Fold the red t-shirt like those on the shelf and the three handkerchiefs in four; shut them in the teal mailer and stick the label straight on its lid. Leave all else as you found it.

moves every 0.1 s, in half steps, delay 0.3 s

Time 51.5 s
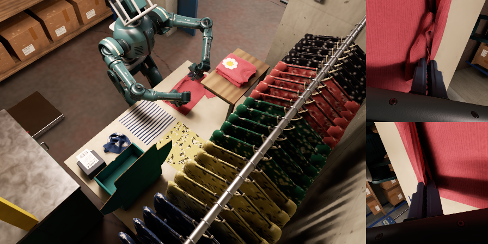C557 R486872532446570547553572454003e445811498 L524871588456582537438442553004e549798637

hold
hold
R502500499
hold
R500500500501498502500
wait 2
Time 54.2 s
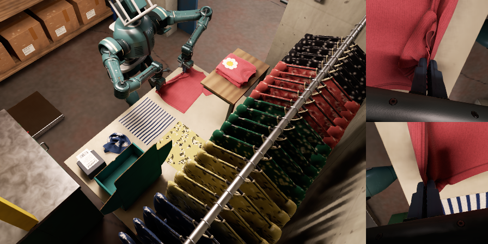C557 R468863547500600500576500435003e428792486 L515868595498600503424496564004e549790657

R480522514487500488500 L491510508491500489500
R482526515488500486500 L490512506491500489500
R482528515490500488500 L490514506492500491500
R485526513491500489500 L491512508494500492500e500504497
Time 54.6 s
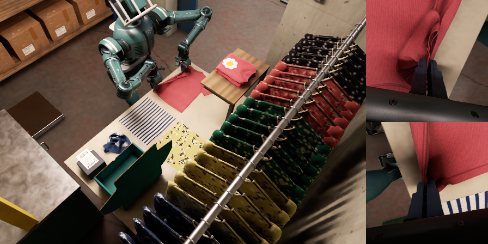C557 R463868551510599491576487436003e433794488 L513870596505600496424506565004e549792659

R491514508494500492500 L494506505496500495500
R496504501
L500502500
R500500500 L500502500500500500500
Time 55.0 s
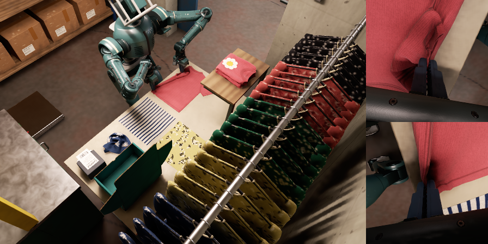C557 R460873554518597484574476437003e438799491 L511872598511599491425514564004e549793658

hold
L500500500500500500512
hold
L500498500
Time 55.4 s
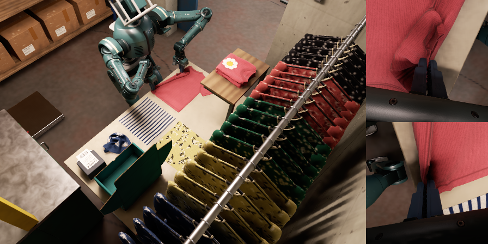C557 R460873554518597484574476437003e438800491 L511872598511599491425514564004e549793658

L500496500
L499494498498500501500
L499488498
L500480500501500502500
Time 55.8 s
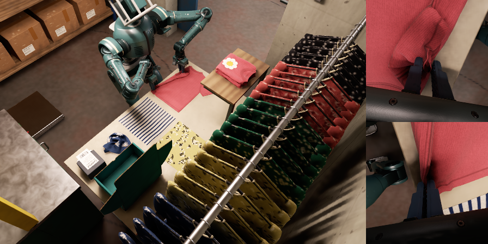C557 R460873554518597484574476437003e438800491 L511872598511599491425514564016e549793659

L502468499509500508500
L502460493513500515500
L503462466515500518500
L502468438514500517500
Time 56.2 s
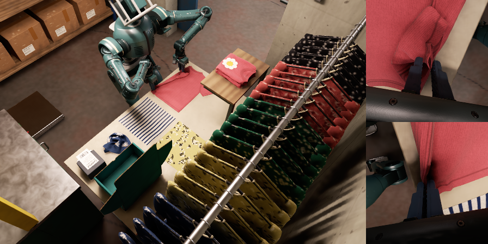C557 R460873554518597484574476437003e438800491 L511867597508599494424510564016e548790659

L499472425513500515500
L497476422509500514500
L491492421503500513500e496494424
L486506418496500511500e496508433
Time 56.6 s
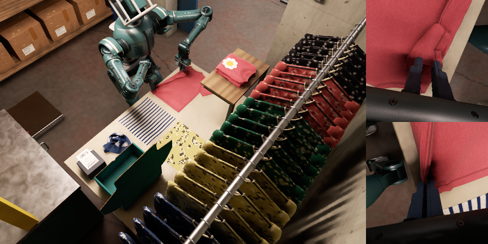C557 R460873553518597484574476437003e438800491 L511860586495600504424493565016e549786647

L483512418493498511500e494518437
L482512416493498511500e490520435
L482512416493498511500e488520439
L483512418493498511500e485520442
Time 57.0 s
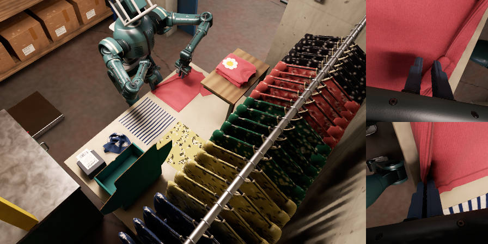C557 R460873554518597484574476437003e438800491 L508859568486599504425487564016e548787632

L484514422491498508500
L483518428490498503500
L485526442487500498500
L485532455484500490500
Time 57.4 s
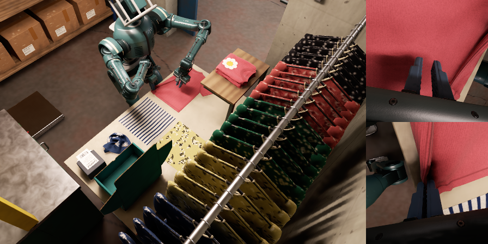C557 R460873554518597484574476437003e438800491 L504862550478598499425484564016e545792618

L485534460483500489500
L487530463484500487500
L492520478491500492500
hold
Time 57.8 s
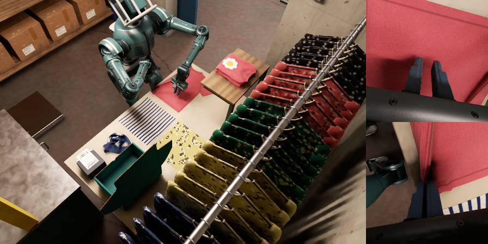C557 R460873554518597484574476437003e438800491 L500869539483598488424494565016e542796611

hold
hold
hold
L500502500
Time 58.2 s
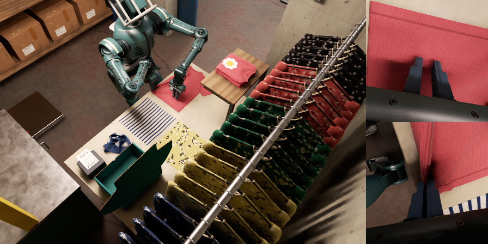C557 R460873554518597484574476437003e438800491 L499871536486598484424500565016e541797609

L500504500
L500506500
L499506498
L499506498
hold
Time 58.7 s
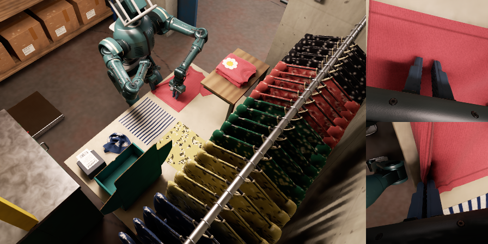C557 R460873554518597484574476437003e438800491 L499872536486598484424500565016e541797609

L500504500
L500506500
L499506498
L499506498
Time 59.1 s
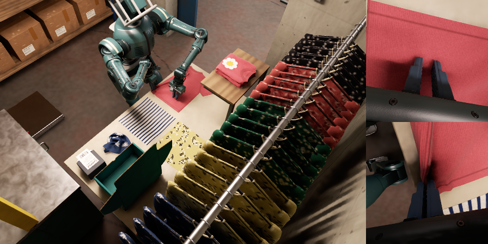C557 R460873554518597484574476437003e438800491 L499873536486598484424500565016e541798608

L500506500
L500506500
hold
L499506498
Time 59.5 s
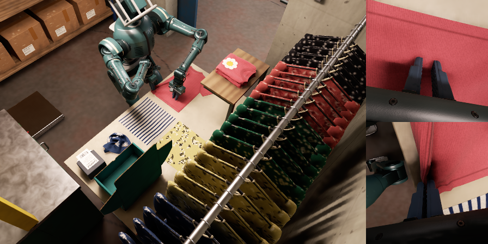C557 R460873554518597484574476437003e438800491 L499874535486598484424500565016e540798608

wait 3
R495500504504500502500
R491500505507500505500
R490500506505500506500
R489500509505500506500
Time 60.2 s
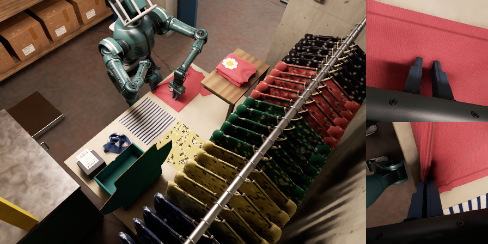C557 R459873554517597485574477437003e438800491 L499874535486598484424500565016e540799608

R489500509506500508500 L500504500
R488500507506500508500
R489500509506500508500 L500506500
R489500509506500508500
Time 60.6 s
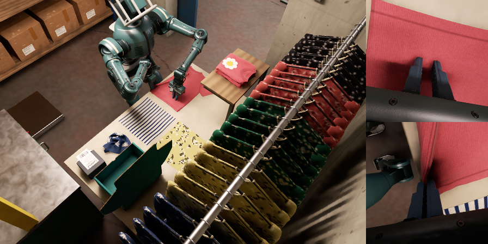C557 R457873556512599490575484436003e436800490 L499874535486598484424500565016e540799608

R491500508506500508500
R488500507506500508500
R488500507506500508500
R489500509506500508500
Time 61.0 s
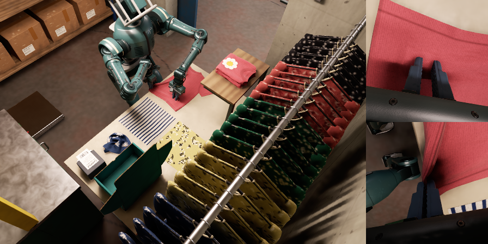C557 R455873558507600494576491435003e435801489 L499874535486598484424500565016e540799608

R503500497499500498500
hold
hold
hold
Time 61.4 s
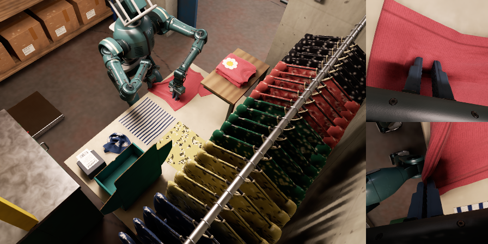C557 R454873558505600497576494435003e435801489 L499874535486598484424500565016e540799608

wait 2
R509498492503500503500
R517494486505500506500 L501506502499498498500
R520492483505502509500
R518492485505502509500 L504504502
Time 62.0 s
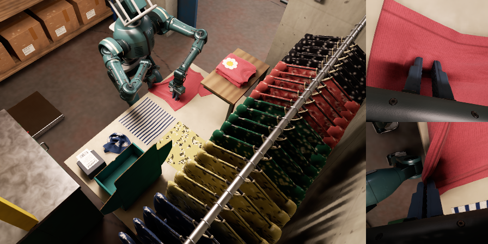C557 R454873558505600496576493436003e434800489 L499874535486598484424500565016e540799608

R514492488504500505500 L505486506
R511490491 L508464509500500500492
R508488494 L512452521503500500492
R506488495501500502500 L518456534506500500484
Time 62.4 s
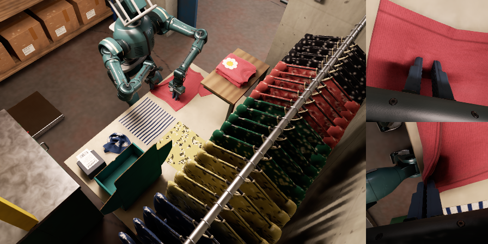C557 R459871555500600500576500435003e431798487 L499874535487598484424501565016e541798609

R508490494503500503500 L530466554510500499500
R510490494504500505500 L538474570512500498500e521474556
R509490495504500505500 L542476577513502500500e521472566
R508490494504500505500 L540478579513502500500
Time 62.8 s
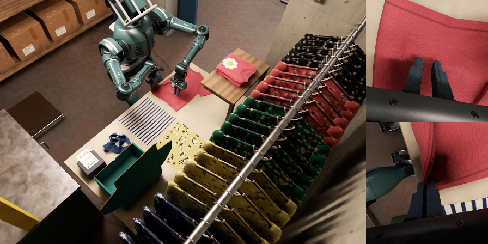C557 R460868553499600501576501435003e429796486 L503865541487598486424499564016e544793616

R509492492506500508500 L535482578514500498500
R512492490510500512500 L526488575516500500500
R514496488514500520500 L514494569516502500500
R517498486519500526500 L506498566514502501500
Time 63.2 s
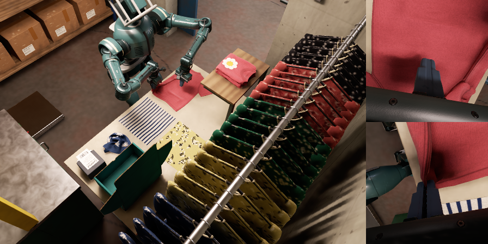C557 R462866552495600504576506435003e428795486 L512859558488599495424494565000e548788630

R520500486522500526500 L500500562514500501500
R518502487523500525500 L495502559515500503500
R517504486522500523500 L486506548511502504500e502498524
R515510487521500524500 L480510538507500505500e500498516
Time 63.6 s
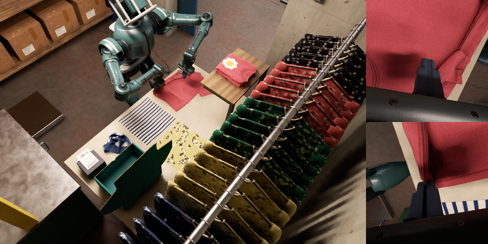C557 R466865549480597516573526437003e427797486 L515858574487599506424486564000e549787639

R515512487522500526500 L476512533505500506500
R515512487521500524500 L477512532506500508500
R514514488518500521500 L482512525
R511516491515500518500e523522515 L489516517503500503500
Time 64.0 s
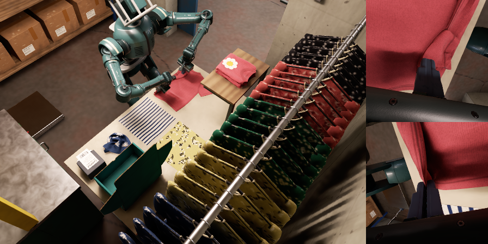C557 R469867546463587532566549443003e430803487 L511860584485598513425480563000e549787644

R509518492514500517500e524522516 L493518514
R509516492513500515500e520518514 L495516512501500502500
R506510495509500511500e515514511
R502504499 L498502501
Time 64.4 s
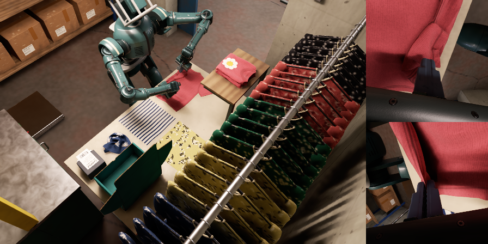C557 R472870543450575544557566451003e435808490 L508863589481597516426475563000e550790646

hold
hold
hold
hold
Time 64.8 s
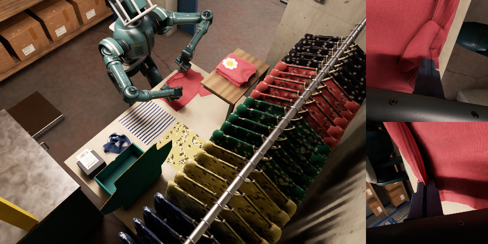C557 R473872543445569548552572455003e437810492 L507864590481597516426475562000e550790646

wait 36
L496512508501500502500
L494524515
L498526513
L503522503
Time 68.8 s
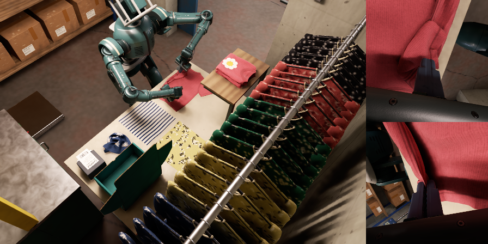C557 R473872543445569547552572455003e437810492 L507865591481597517426474562000e550791647

L505518496
L509514492
L515508487
L520504483
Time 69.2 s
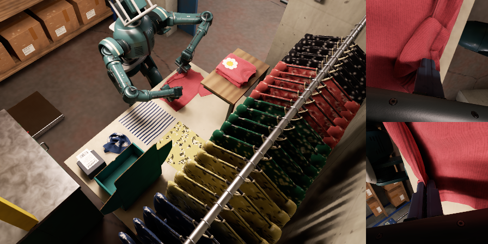C557 R473872543445569547552572455003e437810492 L507870592480597517426474562000e550793647

L523500483
L524500482
L523502481
L521502482
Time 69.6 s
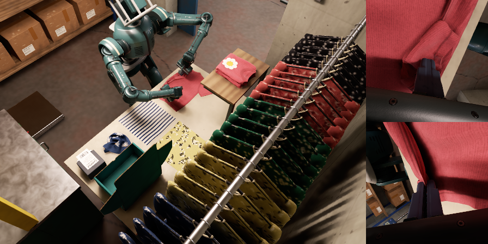C557 R473872543445569547552572455003e437810492 L511871589480597517426474562000e550794645

L523500483
L524500482e498496486
L523502481e500496487
L524502479e500498487
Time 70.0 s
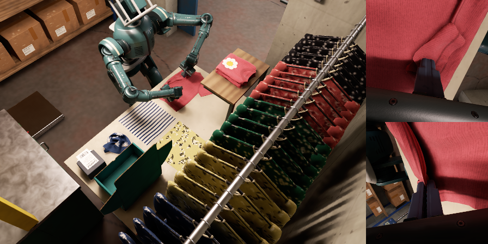C557 R473872543445569547552572455003e437810492 L516872585480597517426474562000e550794643

L526502481
L526502481
L526502478
L526502478
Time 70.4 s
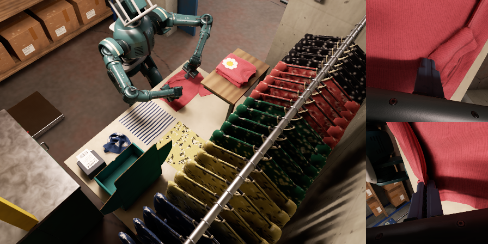C557 R473872543445569547552572455003e437810492 L522872581480597517426474562000e550794640

L526502481
L526502481
L526502481
L526500478
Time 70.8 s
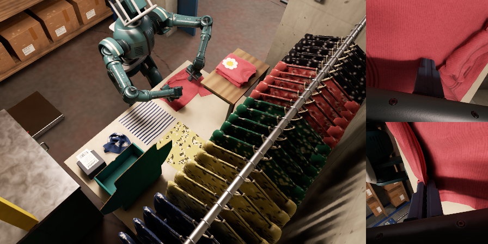C557 R473872543445569547552572455003e437810492 L527872576480597517426474562000e549795637

L526490478499500498500
L526478478497500497500
L526466478495500494500e499478496
L524462479495500494500e498474491
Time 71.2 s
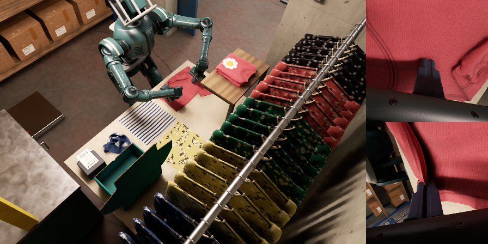C557 R473872543445569547552572455003e437810492 L533872571480597517426474562000e549795634

L515476487
L506492495499500498500
hold
hold
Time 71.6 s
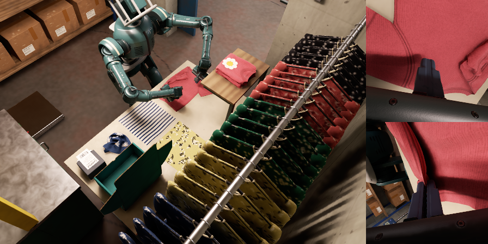C557 R473872543445569547552572455003e437811492 L538865567484598514425478563000e549792632

R502500499500498500515 L474498525495500494500
R503498500 L448494549490500488500
R501496502 L438492560487500485500
R502498499 L440492556487500485500
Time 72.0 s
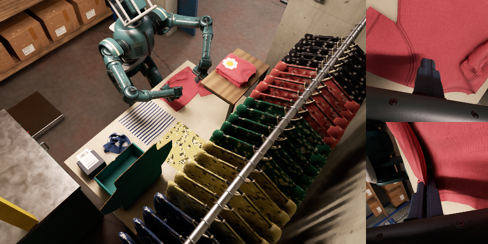C557 R473872542445569547553572455010e437810492 L536865569486598512425481564000e549791635

R505492493 L441494555487500485500e499484551
R511484491497500497500 L443498553488500486500
R517476489491500489500 L446508548488500489500
R515472487482500481500 L451516541490502488500
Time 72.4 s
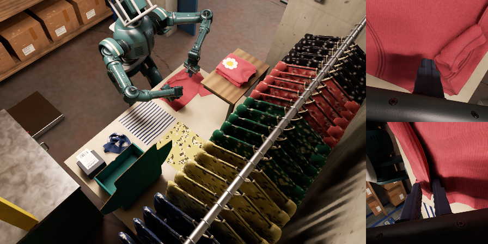C557 R474871542445569547553572455018e437810492 L523863582498600502424497565000e549788649

R511470491479500476500 L453518537490502488500
R503472497479500476500 L457518536491500489500
R495478504479500476500 L474518522494498492500
R492486506481500477500 L491520508496500495500
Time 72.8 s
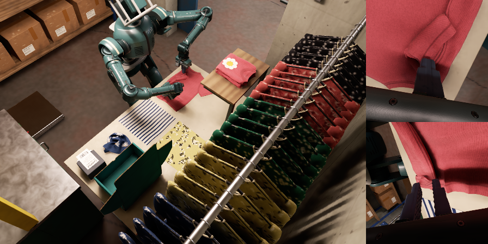C557 R477865540454580539561560448018e435803490 L512866591508599493425510565000e549789654

R493494504488500486500 L499522498497500497500
L500522497
R500500500 L508512491499500498500
L514504483
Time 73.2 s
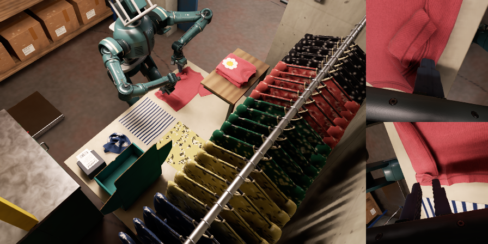C557 R476861541468591527569542441018e431798487 L508870594512599489425516564000e549793654

L516500476e501490486
Re504494502 L518500475
L518500477
L518500477
